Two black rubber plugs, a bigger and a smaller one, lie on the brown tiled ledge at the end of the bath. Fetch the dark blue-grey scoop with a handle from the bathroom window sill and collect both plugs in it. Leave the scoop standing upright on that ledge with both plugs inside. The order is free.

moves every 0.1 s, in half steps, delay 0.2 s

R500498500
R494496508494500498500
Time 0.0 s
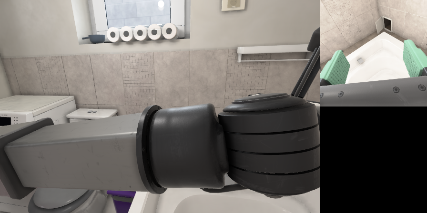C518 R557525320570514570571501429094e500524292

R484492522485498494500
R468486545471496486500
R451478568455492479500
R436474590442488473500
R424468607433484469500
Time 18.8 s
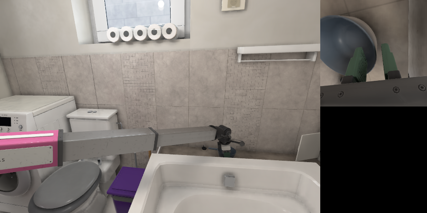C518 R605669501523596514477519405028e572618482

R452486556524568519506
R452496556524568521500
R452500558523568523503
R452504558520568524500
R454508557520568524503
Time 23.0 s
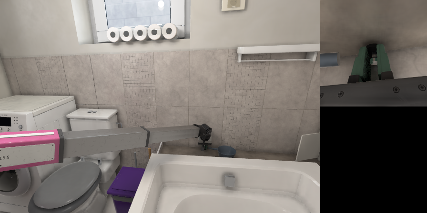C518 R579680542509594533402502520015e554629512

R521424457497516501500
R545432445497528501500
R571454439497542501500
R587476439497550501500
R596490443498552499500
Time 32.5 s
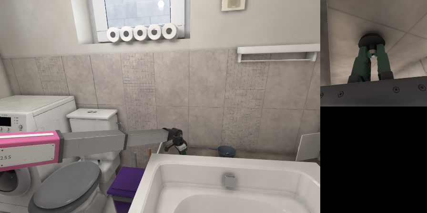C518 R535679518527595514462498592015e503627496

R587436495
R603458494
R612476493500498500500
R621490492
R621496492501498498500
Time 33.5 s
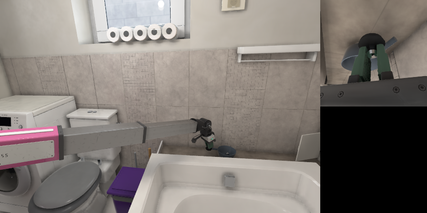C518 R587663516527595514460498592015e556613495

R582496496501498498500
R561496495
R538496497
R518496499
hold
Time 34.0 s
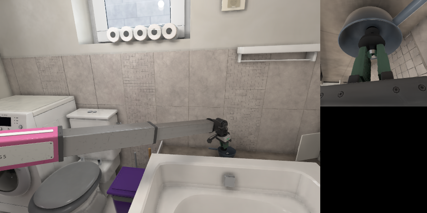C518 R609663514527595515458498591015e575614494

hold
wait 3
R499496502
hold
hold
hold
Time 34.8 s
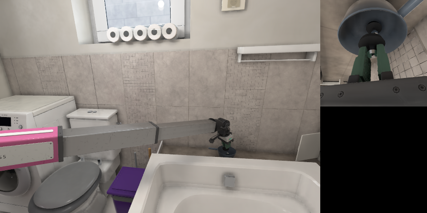C518 R610663514527595515458498591015e575614494

R496514498
R493532497
R491552496
R491556496
R491550496
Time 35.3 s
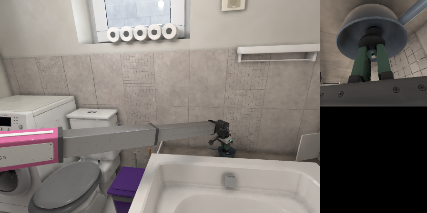C518 R609669514527595515458498591015e574619494

R493534497
R496516498
hold
hold
hold
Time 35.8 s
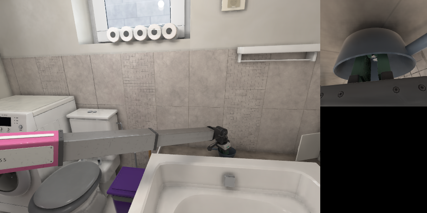C518 R608678514528595515458498591015e573627494

hold
R501496498
hold
R502496496
hold
hold
hold
R500496500500500500510
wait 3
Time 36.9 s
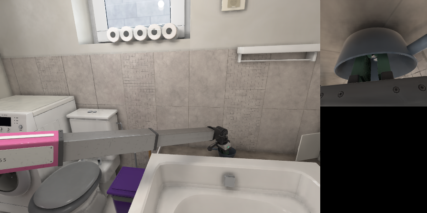C518 R608678514527595515458498591015e573627493

R498488499
R496474498
R495450496
R493426495
R492408494
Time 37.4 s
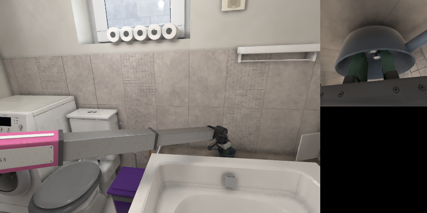C518 R607675513527595515458498591025e573623493

R491400492
R492402492502500501535
R494412493
R496432494500500500540
R498450495500500500535
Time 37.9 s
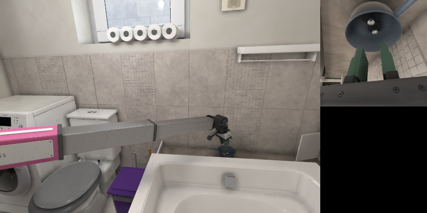C518 R605652512527595515458497591045e570602491

R499472497
hold
hold
R499496497
hold
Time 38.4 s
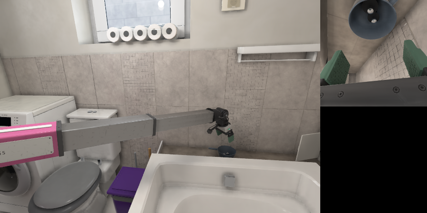C518 R605644511527595515458497591094e570596491

hold
hold
hold
hold
hold
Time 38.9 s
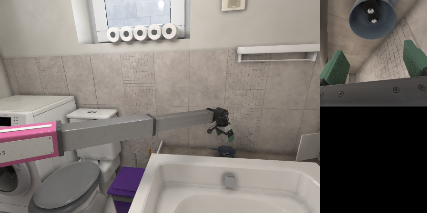C518 R605644511527595515458497591094e570596491

hold
hold
hold
hold
hold
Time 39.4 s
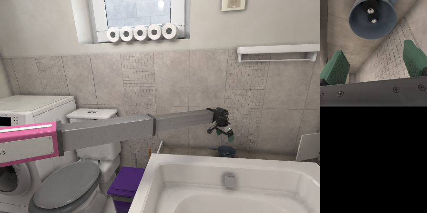C518 R605644511527595515458497591094e570596491

done
